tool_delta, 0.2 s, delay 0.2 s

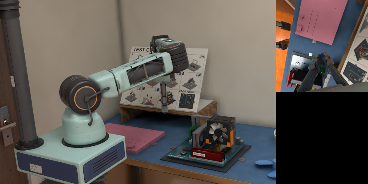R 69 584 1839, -1 100 0, 2 0 100, 14. Base. Camera 726, -2 27 96, 100 8 0

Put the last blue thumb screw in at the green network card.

R401488496500499439495 B500500500
